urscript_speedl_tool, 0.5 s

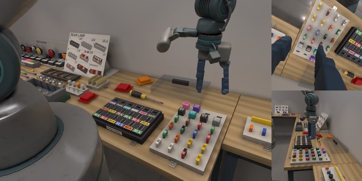R 188 306 526, -5 100 1, -92 -5 39, 58. Base. Camera 504, -5 49 87, 100 9 0

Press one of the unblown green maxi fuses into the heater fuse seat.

speedl(in_tool([-0.041, -0.079, 0.060, -0.07, -0.02, 0.36]), a=5)
rq_move(203)
set_base([0.000, 0.000, 0.000])
